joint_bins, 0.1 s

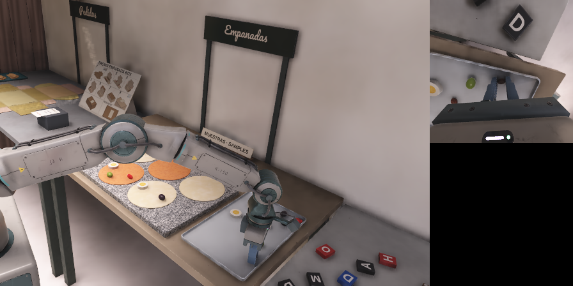R joints 26 65 -11 51 11 66 23, 658 -348 837, 0 0 -100, -85 -53 0, 18. Torso joints 491. Base. Camera 110 -804 1489, 58 70 -42, 80 -60 9

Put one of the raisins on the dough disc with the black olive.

128 127 128 128 128 129 128 39 128 128 128 128
